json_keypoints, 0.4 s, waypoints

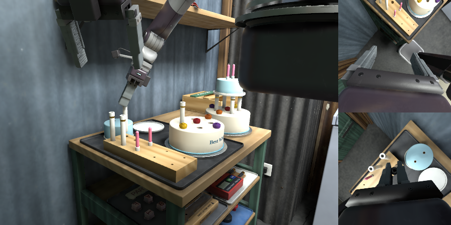R 611 5 162, 25 36 -90, 82 -57 -1, 17. L 343 236 312, 23 -35 -91, -83 -55 0, 94. Base. Camera -9 472 323, 64 -72 -25, -75 -67 2
{"right": {"points": [582.0, -39.2, 269.7, 596.2, 15.2, 162.1, 626.7, -6.1, 161.8]}, "left": {"points": [314.7, 278.9, 420.3, 295.2, 204.9, 311.7, 390.2, 268.0, 311.6]}, "base": [0.0, 0.0, 0.000]}

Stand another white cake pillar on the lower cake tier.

{"right": {"points": [557.1, -73.1, 298.3, 573.7, -20.5, 190.7, 599.4, -38.4, 190.4]}, "left": {"points": [314.3, 278.9, 420.4, 294.9, 205.0, 311.8, 389.8, 268.0, 311.7]}, "base": [0.0, 0.2, 0.000]}
